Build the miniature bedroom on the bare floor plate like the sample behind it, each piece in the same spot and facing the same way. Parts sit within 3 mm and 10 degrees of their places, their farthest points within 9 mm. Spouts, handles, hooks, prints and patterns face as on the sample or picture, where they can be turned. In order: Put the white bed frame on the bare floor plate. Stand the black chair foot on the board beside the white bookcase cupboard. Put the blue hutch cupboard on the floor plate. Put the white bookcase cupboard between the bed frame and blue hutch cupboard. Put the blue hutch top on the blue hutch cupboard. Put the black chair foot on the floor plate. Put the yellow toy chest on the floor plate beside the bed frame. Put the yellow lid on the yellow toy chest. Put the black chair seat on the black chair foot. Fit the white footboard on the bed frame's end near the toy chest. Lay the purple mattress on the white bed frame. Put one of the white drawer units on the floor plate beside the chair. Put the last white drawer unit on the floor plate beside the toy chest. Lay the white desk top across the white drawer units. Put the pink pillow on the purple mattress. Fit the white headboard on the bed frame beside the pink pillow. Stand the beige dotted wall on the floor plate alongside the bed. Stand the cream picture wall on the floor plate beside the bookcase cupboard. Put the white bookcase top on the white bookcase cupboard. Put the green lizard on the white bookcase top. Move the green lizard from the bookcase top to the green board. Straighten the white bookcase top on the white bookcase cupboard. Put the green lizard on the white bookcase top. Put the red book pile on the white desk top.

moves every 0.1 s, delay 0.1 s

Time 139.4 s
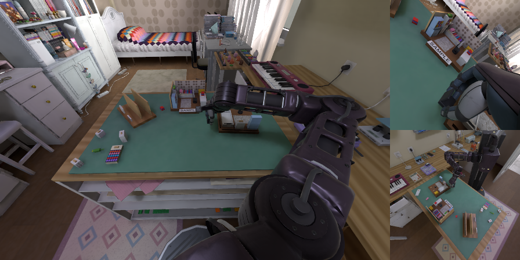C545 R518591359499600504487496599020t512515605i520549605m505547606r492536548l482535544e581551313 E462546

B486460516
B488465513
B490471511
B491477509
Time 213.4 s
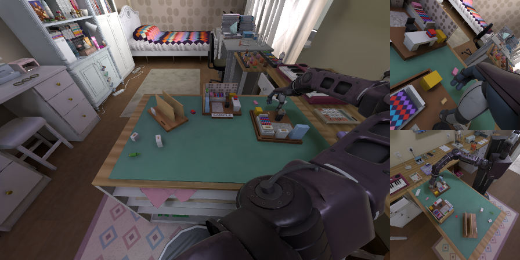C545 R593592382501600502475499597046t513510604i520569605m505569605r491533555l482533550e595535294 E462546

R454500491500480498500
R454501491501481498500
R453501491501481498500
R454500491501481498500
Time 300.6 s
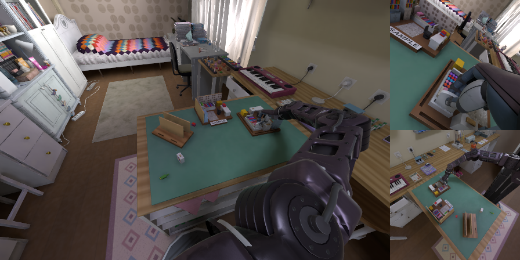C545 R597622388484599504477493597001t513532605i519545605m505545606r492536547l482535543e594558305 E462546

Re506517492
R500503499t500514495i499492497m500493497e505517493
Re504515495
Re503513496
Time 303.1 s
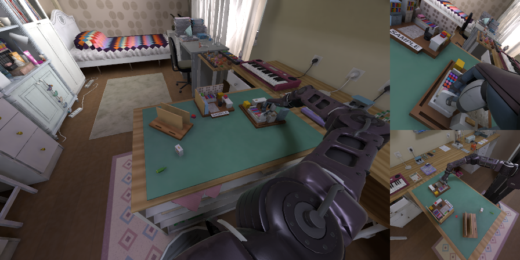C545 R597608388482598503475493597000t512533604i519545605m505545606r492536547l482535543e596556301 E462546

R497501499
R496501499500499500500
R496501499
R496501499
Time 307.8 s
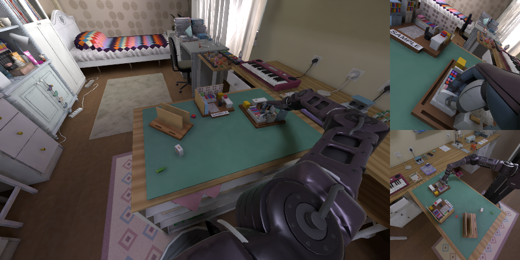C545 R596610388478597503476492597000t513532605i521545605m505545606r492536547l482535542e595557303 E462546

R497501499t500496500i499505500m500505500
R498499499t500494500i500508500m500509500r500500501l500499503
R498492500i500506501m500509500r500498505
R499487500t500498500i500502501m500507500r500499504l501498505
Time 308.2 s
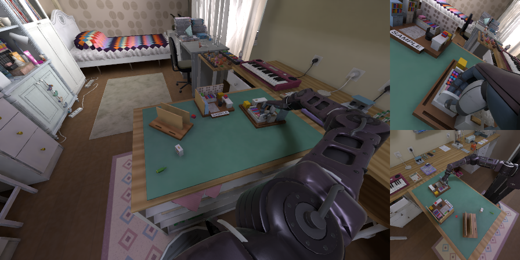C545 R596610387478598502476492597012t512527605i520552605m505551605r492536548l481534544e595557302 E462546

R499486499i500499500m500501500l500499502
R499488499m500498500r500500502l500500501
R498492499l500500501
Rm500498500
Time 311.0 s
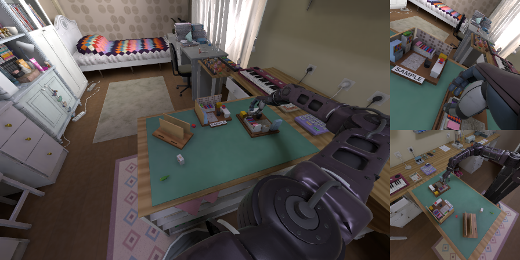C545 R578604388477597504487493599021t512522605i520556605m505556605r492533555l482533550e598554298 E462546

R446502502499510502500
R446502502499510502500
R447501502499510502500
R447501502499511502500
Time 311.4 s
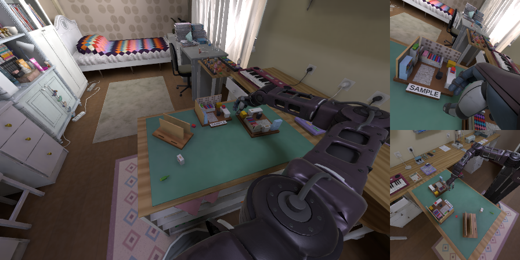C545 R555604389475597506501494600021t512522605i520556605m505556605r492533555l482533550e595552303 E462546

R447502502499511502500
R446502502499510502500
R446502502499510502500
R447502501500510502500
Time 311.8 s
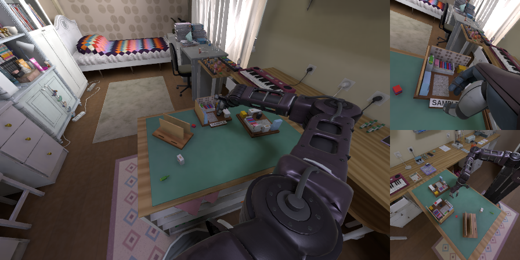C545 R532605391473596508516496599021t512522605i520556605m505556605r492533555l482533550e587554313 E462546

R448501501500510502500e467501528
R447501501500510502500e463498527
R446501502500510502500e458500526
R447502501500510502500
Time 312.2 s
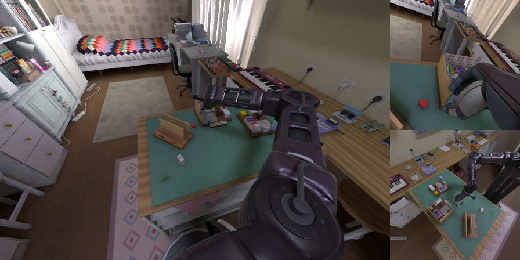C545 R509606392472595512530498595021t512522605i520556605m505556605r492533555l482533550e573555325 E462546

R447502501500510502500
R448503501500510502500
R451506501500509501500
R456510500500508501500e454502509
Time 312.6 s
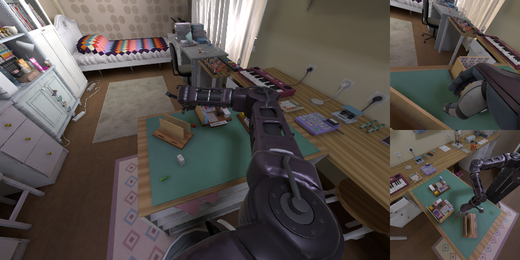C545 R487606393471594515544499590021t512522605i520556605m505556605r492533555l482533550e553557334 E462546

R471517499500506501500e467499505
R486519499501503501500e482501502
R496513499
hold
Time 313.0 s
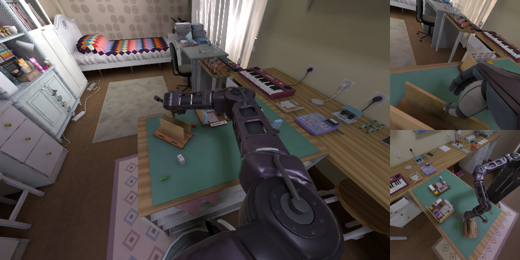C545 R476613393471594517551500586021t512522605i520556605m505556605r492533555l482533550e538558337 E462546

R500501499500500500500
hold
hold
hold
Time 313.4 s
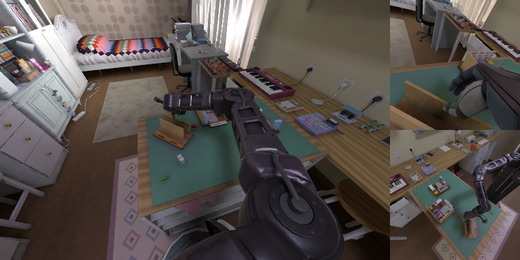C545 R476614393471594518551500586021t512522605i520556605m505556605r492533555l482533550e537559337 E462546

hold
R501500498
hold
R501500498
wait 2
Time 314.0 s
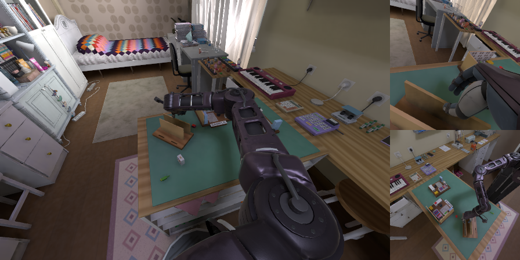C545 R476614393471594518551500586021t512522605i520556605m505556605r492533555l482533550e537559337 E462546

hold
R499507499
R499514499500500501500
R499516499
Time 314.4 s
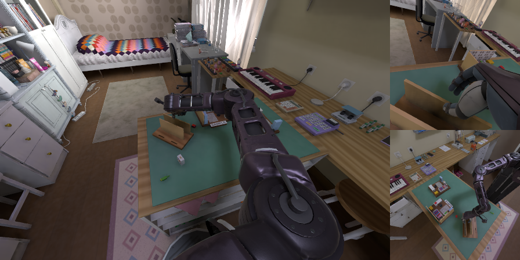C545 R476616393471594517551500586021t512522605i520556605m505556605r492533555l482533550e537559337 E462546

R500515499
R500513499
R499512498
R499507498
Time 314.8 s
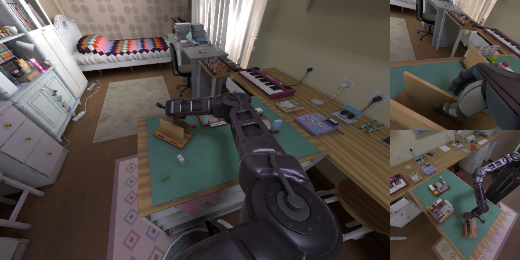C545 R476622393470594517551500586021t512522605i520556605m505556605r492533555l482533550e536563336 E462546

R500502499
hold
hold
Rt501506500i500496500m500495500
hold
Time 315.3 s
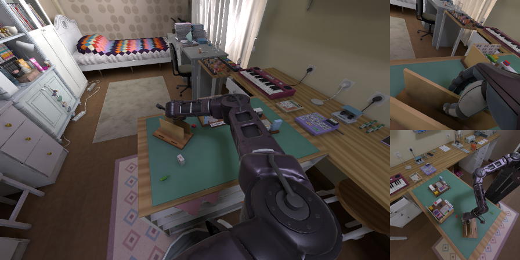C545 R476623393470594517551500586021t512522605i520556605m505556605r492533555l482533550e536564336 E462546

Ri500496500m500495500
Rt500505500i500496500m500494500
Rt500505500i500496500m500495500
Rt500505500i500496500m500494500
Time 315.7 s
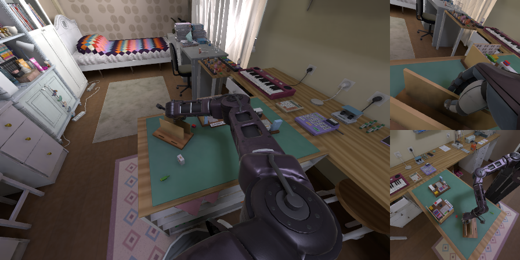C545 R476623393470594517551500586010t513528605i520551605m505550606r492533555l482533550e536564336 E462546

Rt500505500i500495500m500494500
Rt500500499i500495500m500499499
Rt500500499i500495500
Rt500506498i500499499m500496498
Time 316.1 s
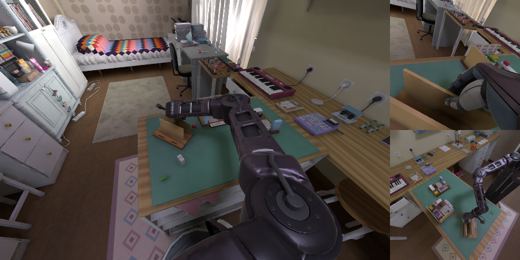C545 R476623393470594517551500586003t513531605i520546606m506546606r492533555l482533550e536564336 E462546

Rt501512497i499498499m499493498r500501499l500500499
Rt501517495i499496498m499492498r500500497l500500498
R500499499t501517494i499494497m499492496l501500498
R500491499m499491495l501500498
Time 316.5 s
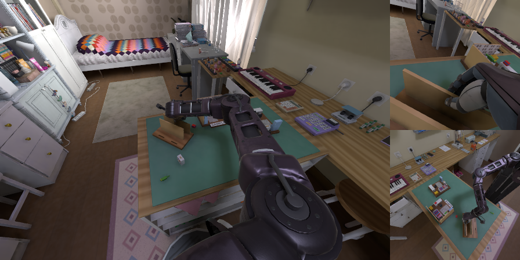C545 R476623393470594517551500586001t513532605i520546605m505546606r492534554l482533549e536564336 E462546

R499483499r500500498l501500498
R499478499i498494498r500500498l500500498
R499479498
R500479499r500500498l500500498
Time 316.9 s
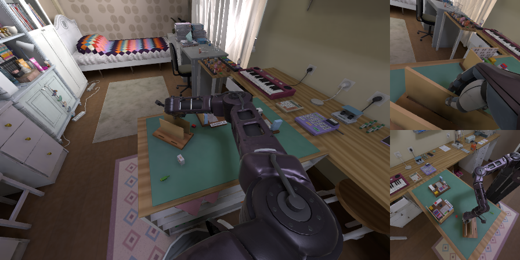C545 R476617393470594517551500586001t513532605i520546605m504545606r492533551l483533547e537561336 E462546

R500480499e503486501
R500481499r499500498l500500498e502482501
R500482498e501482501
R500482498
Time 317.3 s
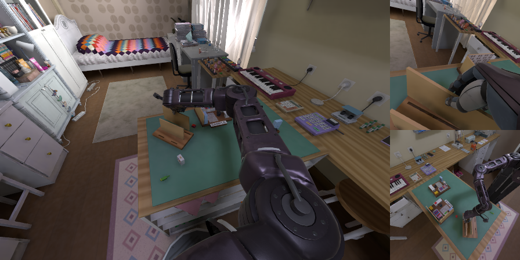C545 R476608393470594518551500586001t513532605i520546605m504545606r492533549l482533545e538556337 E462546

R500483499t501515495m500491496r500501499l500501499
R500484499
R500484499
R499485498e497473499
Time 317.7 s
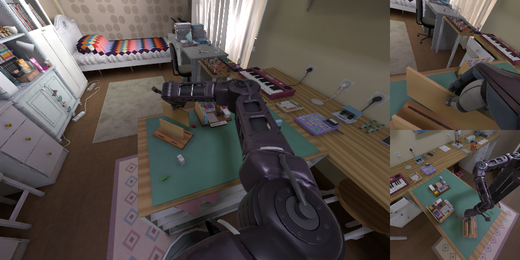C545 R476601393470594517551500586001t513532605i520546605m505545606r492534548l482534544e539552337 E462546

R500487498e498470498
R500491499r500501499l500501499
R500497499
hold
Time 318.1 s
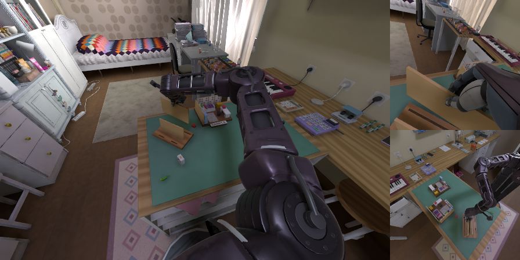C545 R476595393470594517551500586001t513532605i520546605m505545606r492534548l482534543e538543336 E462546

hold
R509491499500502500500m500491495r500501500e506488498
R520483500500504499500e514483496
R533484501500507499500e521485495
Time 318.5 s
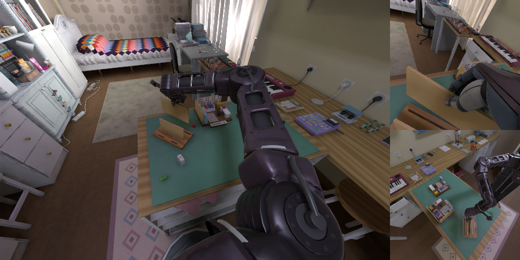C545 R478594393470594518552500586001t513532605i520546605m505545606r492535547l482535543e539542336 E462546

R543490503500509499500e527488493
R548495504500509499500e531493492
R552498505500510498500e532500492
R552499504500511498500e532504491
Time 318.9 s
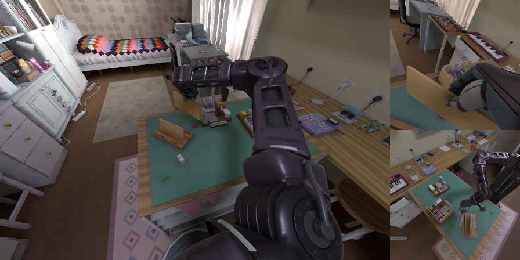C545 R495589395473594521561500579001t513532605i520546605m507545606r492536547l482535543e550537333 E462546

R552499504500511499500e531505490
R552500504500510499500e528505490
R552500505500510498500
R551500504499510498500
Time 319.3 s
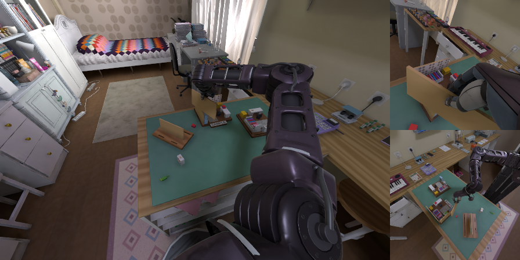C545 R518589398479595524573499569001t513532605i520546605m507545606r492536547l482535543e563539329 E462546

R551500504499511499500
R552500505500511499500
R552499505500510499500e518503489
R551500505500510499500
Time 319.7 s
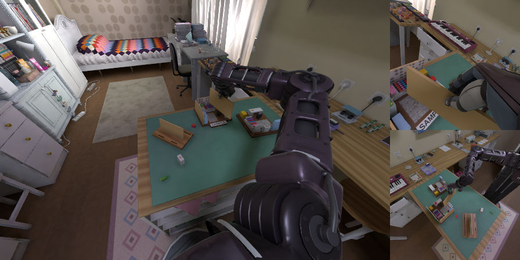C545 R540589400484595526583498556001t513532605i520546605m507545606r492536547l482535543e573543324 E462546

R551502505499510498500
R550509504499510498500
R548516504500510499500
R542526504500510499500
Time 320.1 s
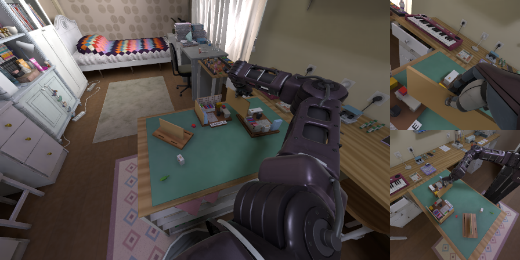C545 R563590402490596527590498544001t513532605i520546605m507545606r492536547l482535543e579546320 E462546

R534534503500508499500i499494498m498490495
R523541502500507499500
R513542501500505499500
R505536500500503499500
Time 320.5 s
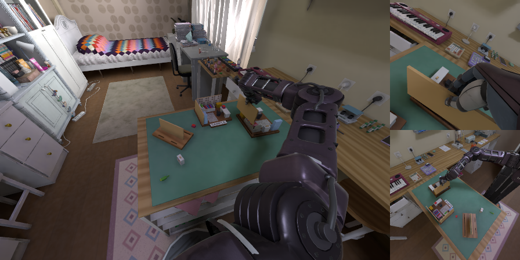C545 R579606404494596527595497531001t513532605i520546606m506544606r492536547l482535543e577550321 E462546

R502528499
R500516499
hold
hold
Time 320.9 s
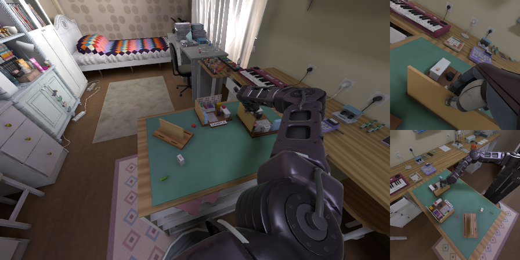C545 R580616404495596527595496530001t513532605i520546606m506544606r492536547l482535543e575552323 E462546

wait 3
R499500499
Re501506499
Re501506499
Re501506499
R499500499t499515495m498490494e501506499
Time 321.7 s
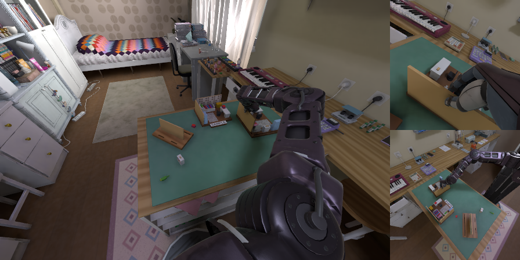C545 R580616404495596527595496530001t513532605i520546606m506544606r492536547l482535543e575552323 E462546

Re501506499
hold
R500500499
R503502500500499500500
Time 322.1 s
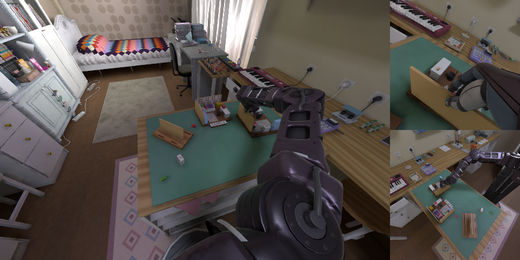C545 R580616404495596527595496530001t512531605i520546605m502543605r492536547l482535543e575552323 E462546

R506503501500498500500
R508504501501498500500
R507503500
R504502499500499500500
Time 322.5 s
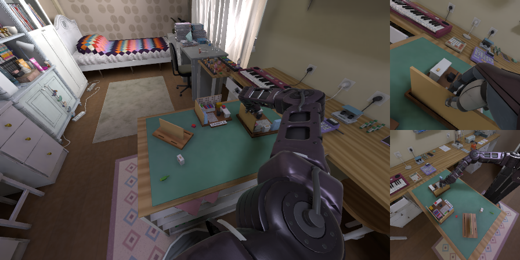C545 R583618405494596528595496532001t512531605i520546605m502543605r492536547l482535543e576553323 E462546

hold
hold
R500500500502497503500
R501501500504494506500
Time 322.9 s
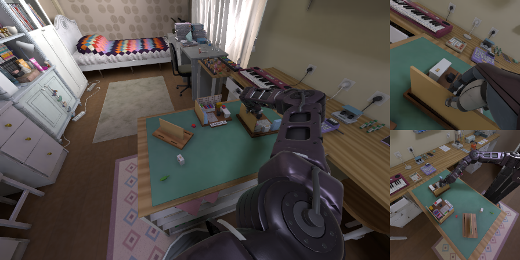C545 R583618405494596528594497533001t512531605i520546605m502543605r492536547l482535543e576553322 E462546

hold
hold
hold
Rt499515494m502491495
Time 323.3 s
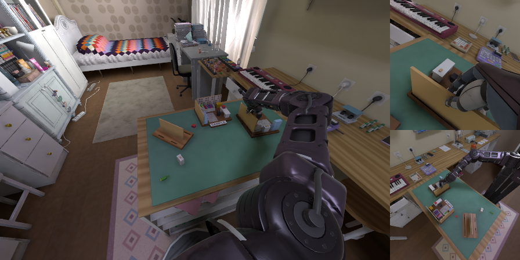C545 R583618405487595530593500538001t512531605i520546605m502543605r492536547l482535543e579553320 E462546

hold
R499500499501499501500
R498501499502499501500
Rm500492496
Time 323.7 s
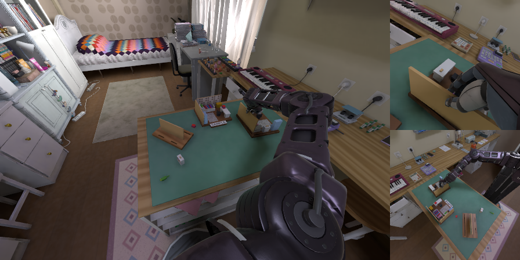C545 R583618405486594531592501538001t512531605i520546605m504544605r492536547l482535543e579553320 E462546

R499502499
R499503499
R499503499
R499503500
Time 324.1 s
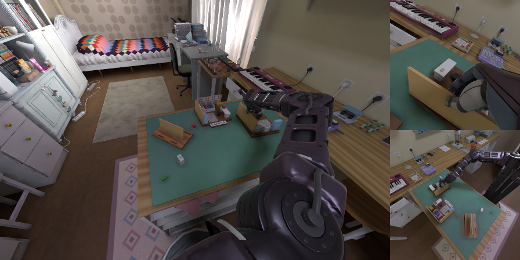C545 R583619405486594532592500538001t512531605i520546605m505544605r492536547l482535543e579554320 E462546

R499502501
R499502500501500500500
R500502498503500501500
R501503496503500501500
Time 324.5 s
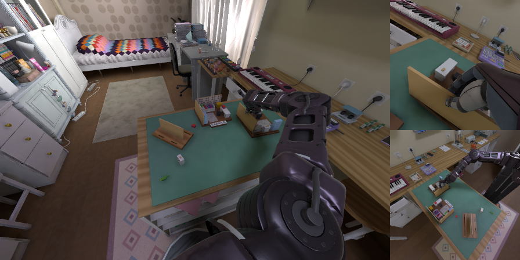C545 R583620406486594533592500538001t512531605i520546605m505544605r492536547l482535543e579554320 E462546

R500503496502500501500
R500503497502500500500
R500503498
R500503498501500500500
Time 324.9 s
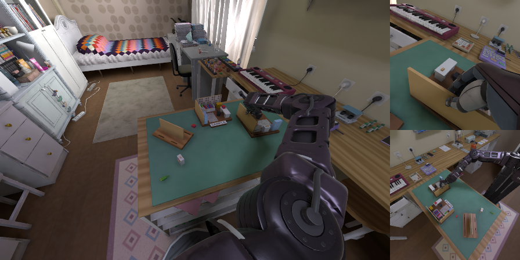C545 R583620405485592536592500539001t512531605i520546605m505544605r492536547l482535543e581554319 E462546

hold
hold
hold
R500499499
R500495499
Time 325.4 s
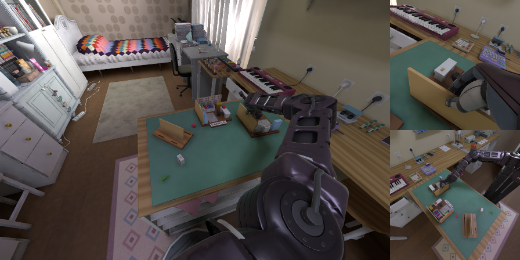C545 R583620405485592537592500538001t512531605i520546605m505544605r492536547l482535543e581554318 E462546

R499493500
R498493499
R499496499
hold
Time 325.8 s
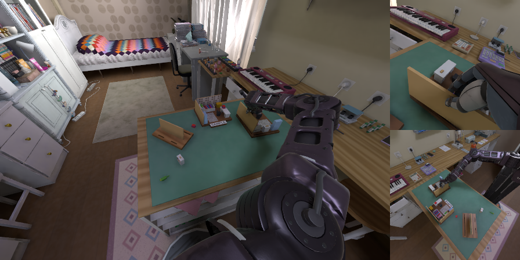C545 R583618405485592537592500538001t512531605i520546605m505544605r492536547l482535543e582554317 E462546

hold
R499500499
R499500499499501500500
R499500501495504498500
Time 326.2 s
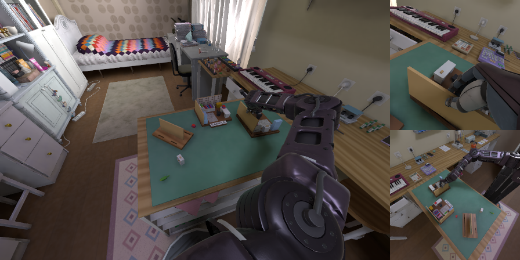C545 R583618405485592536592500538001t512531605i520546605m505544605r492536547l482535543e582554317 E462546

R498501502491507496500
R498501502493505497500
hold
hold
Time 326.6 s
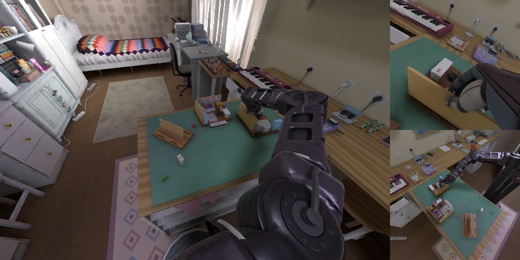C545 R583618405491595529595500532001t512531605i520546605m505544605r492536547l482535543e577553322 E462546

hold
R499500498
R499501498500501499500
R500502498
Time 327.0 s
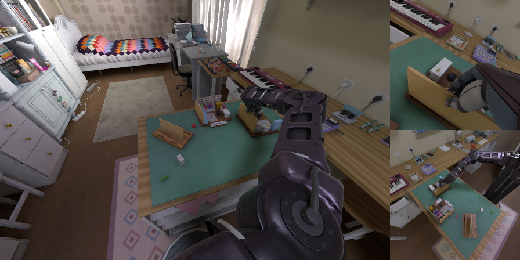C545 R583618405491595529595500532001t512531605i520546605m505544605r492536547l482535543e576553322 E462546

R500503499
R500503499
R500503499
R499502500
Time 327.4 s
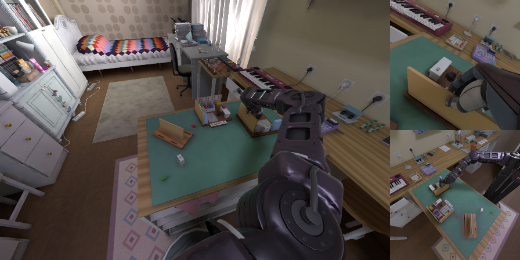C545 R583619405492595529595499531001t512531605i520546605m505544605r492536547l482535543e576554322 E462546

R499502500
R499502499501500500500
R499503498503500500500
R500503497503500500500
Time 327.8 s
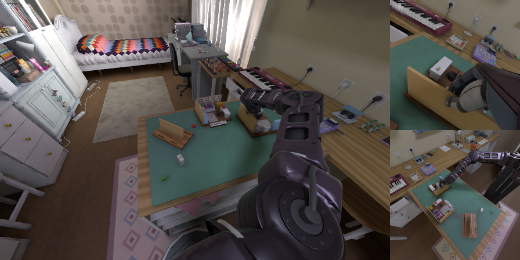C545 R583620405491595529595499531001t512531605i520546605m505544605r492536547l482535543e576554323 E462546

R500503496502500501500
R500503497502500501500
R500503498
R500502498501500500500
